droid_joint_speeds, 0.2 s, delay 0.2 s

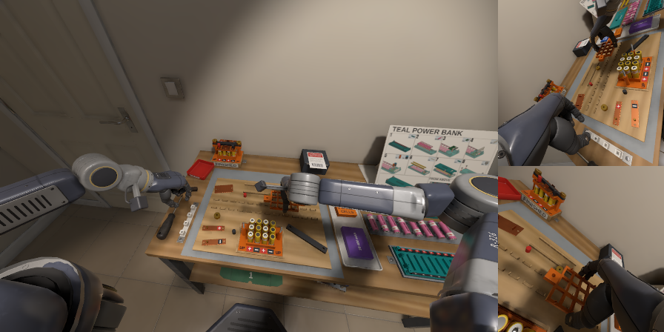R joints 30 87 -101 108 46 -77 86, 484 -74 946, 0 -2 -100, 100 0 0, 72, tips 15 3 125, 24 90 125, 6 90 125, -10 42 56, -22 42 51. L joints 91 98 -95 120 103 -45 -13, 392 266 1006, 0 0 -100, -79 62 0, 10, tips 15 -29 124, 15 -65 125, 6 -43 74, -10 -40 66, -22 -40 59. Torso joints 592. Base. Camera 115 12 1457, 72 9 -69, 13 -99 0

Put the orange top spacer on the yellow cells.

[-0.55, -0.01, 0.11, 0.32, 0.05, -0.67, 0.58, 0.41, 0.000, 0.000, 0.000, 0.000, 0.000, 0.000, 0.000, 0.000, 0.000, 0.000, 0.000, 0.000, 0.000, 0.000, 0.000, -0.02, -0.05, -0.10, 0.00, -0.09, 0.06, 0.00, 0.90, 0.000, 0.000, 0.000, 0.000, 0.000, 0.000, 0.000, 0.000, 0.000, 0.000, 0.000, 0.000, 0.000, 0.000, 0.000, 0.030, 0.000, 0.000, 0.00]
